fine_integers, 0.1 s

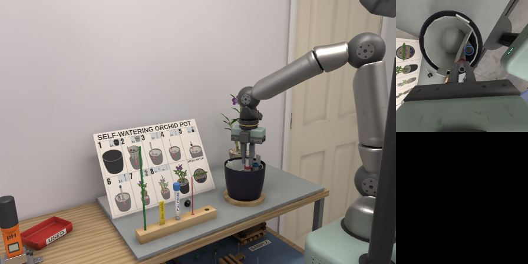R 384 201 178, 0 0 -100, -87 -49 0, 14. Base. Camera -411 906 562, 82 -51 -25, -54 -84 -2
38400,20136,17846,27121,-15825,3,1424,0,0,0

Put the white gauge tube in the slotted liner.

38402,20134,17888,27121,-15829,1,1017,0,0,0
